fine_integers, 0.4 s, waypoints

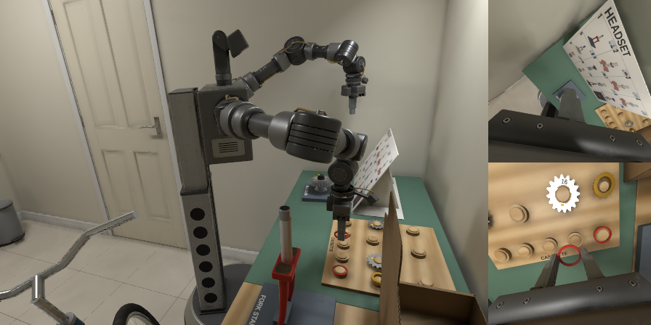R 376 -427 863, 1 0 -100, -41 -91 0, 42. L 630 139 1124, 0 0 -100, 30 -95 0, 0. Base. Camera 79 -1183 1390, 2 94 -33, 100 -5 -8
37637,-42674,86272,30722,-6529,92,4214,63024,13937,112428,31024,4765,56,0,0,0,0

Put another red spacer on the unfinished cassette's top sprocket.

39098,-33722,89322,30744,-6326,83,3071,63084,13978,112393,31019,4765,55,0,-3,0,4
